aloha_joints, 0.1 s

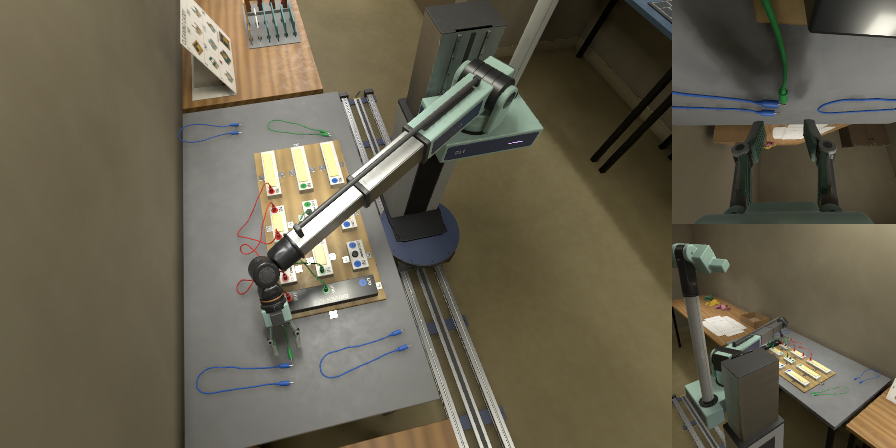R joints 61 82 207 206 44 -69 101, 625 -741 63, 69 7 -72, -10 99 0, 50. Torso joints 705. Base. Camera 881 -663 1096, -50 12 -86, 22 98 0
[1.067, 1.435, 0.207, 0.206, 0.760, -1.199, 1.769, 0.52, 0.705, 0.000, 0.000, 0.000]

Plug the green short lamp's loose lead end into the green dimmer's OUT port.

[1.067, 1.406, 0.208, 0.208, 0.768, -1.177, 1.747, 0.28, 0.705, 0.000, 0.000, 0.000]
